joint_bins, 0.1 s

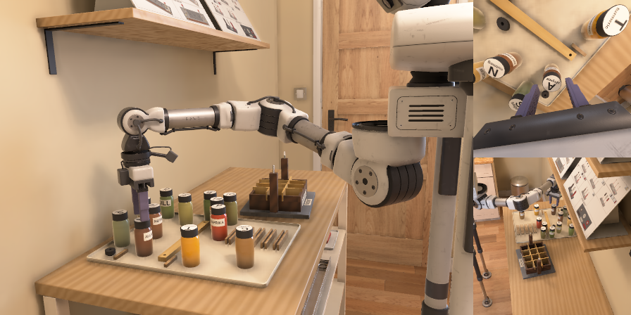R joints 42 106 -90 87 -74 91 -2, 796 25 113, -1 0 -100, -74 67 1, 52. Torso joints 624. Base. Camera 249 817 422, 34 -92 -19, -94 -34 -4

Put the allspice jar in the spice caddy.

128 127 127 129 127 127 128 120 128 128 128 128
